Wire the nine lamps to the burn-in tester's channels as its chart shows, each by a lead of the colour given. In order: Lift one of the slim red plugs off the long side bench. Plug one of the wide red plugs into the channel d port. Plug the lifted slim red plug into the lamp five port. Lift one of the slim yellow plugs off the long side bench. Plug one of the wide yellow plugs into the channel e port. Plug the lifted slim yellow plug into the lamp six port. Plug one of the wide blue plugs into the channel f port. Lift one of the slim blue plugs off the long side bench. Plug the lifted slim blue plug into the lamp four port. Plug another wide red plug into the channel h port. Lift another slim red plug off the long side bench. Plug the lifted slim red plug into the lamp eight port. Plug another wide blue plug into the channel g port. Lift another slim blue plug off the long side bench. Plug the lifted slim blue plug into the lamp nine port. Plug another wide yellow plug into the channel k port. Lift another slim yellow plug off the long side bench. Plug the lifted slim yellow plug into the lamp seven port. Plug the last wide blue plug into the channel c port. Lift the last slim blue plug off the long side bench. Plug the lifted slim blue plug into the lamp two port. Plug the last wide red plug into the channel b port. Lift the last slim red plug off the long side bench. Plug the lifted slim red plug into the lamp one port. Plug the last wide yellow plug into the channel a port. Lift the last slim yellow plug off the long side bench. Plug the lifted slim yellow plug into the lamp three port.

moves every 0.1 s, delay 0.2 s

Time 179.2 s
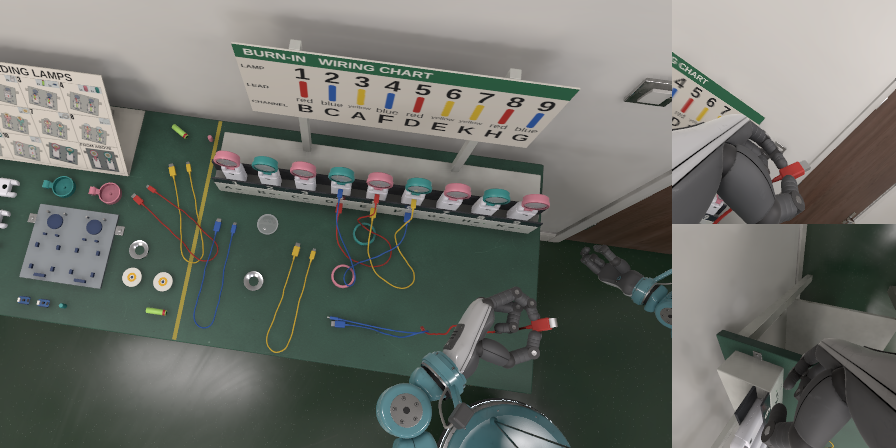C576 R654809307430485570488599509012t517528606i517566608m506544574e716798205 L573685255600509502502501400004t518468607i518441609m506456565e544684161

hold
hold
hold
hold
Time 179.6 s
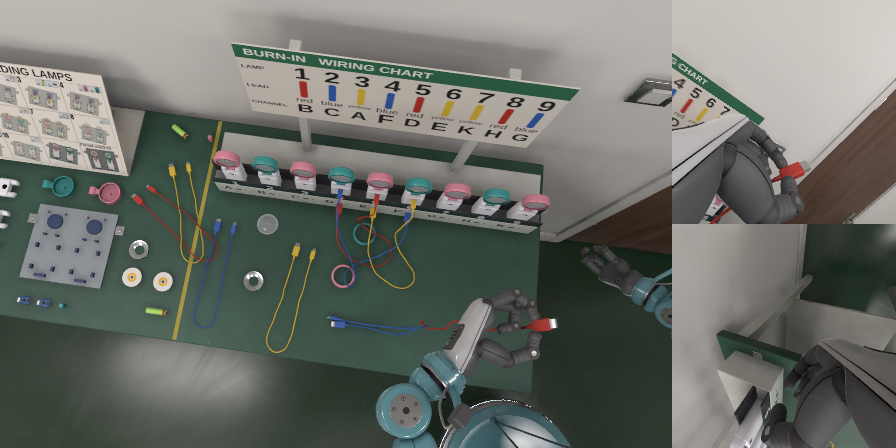C576 R654809307430485570488599509012t517528606i517566608m506544574e716799205 L573685255600509502502501400004t518468606i518441609m506456567e543684161

hold
hold
hold
hold
